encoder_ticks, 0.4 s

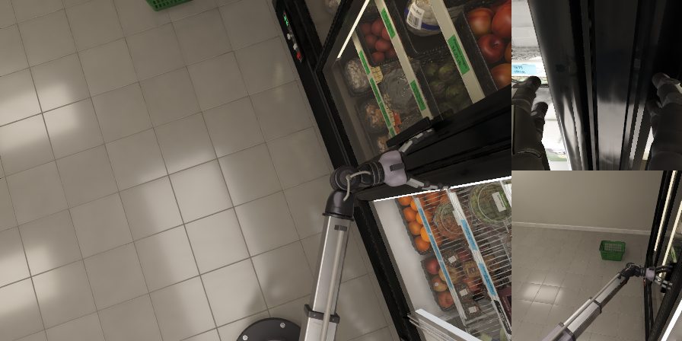R joints 76 179 220 -90 -66 0, 75 -1004 1219, -79 -62 0, 62 -79 0, 126, tips 18 -74 147, 18 74 147, -18 74 147, -18 -74 147. Torso joints 889. Camera 433 -648 2219, 6 -12 -99, -90 -44 0
2909,179,220,1024,1295,2050,126,18,-74,147,18,74,147,-18,74,147,-18,-74,147,889

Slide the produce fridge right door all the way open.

2913,181,222,1024,1300,2049,126,18,-74,147,18,74,147,-18,74,147,-18,-74,147,889
